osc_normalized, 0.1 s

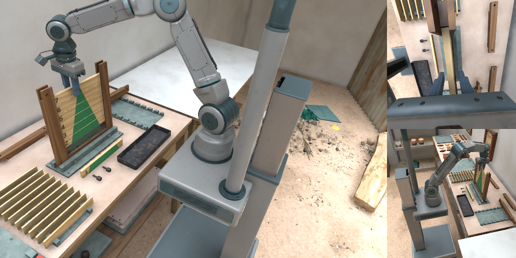R 570 162 298, 0 0 -100, 100 -2 0, 31. Base. Camera -167 770 827, 30 -74 -60, -89 -45 10

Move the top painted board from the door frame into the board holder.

[0.000, 0.000, 0.000, 0.000, 0.000, 0.000, 0.99, 0.000, 0.000, 0.000]
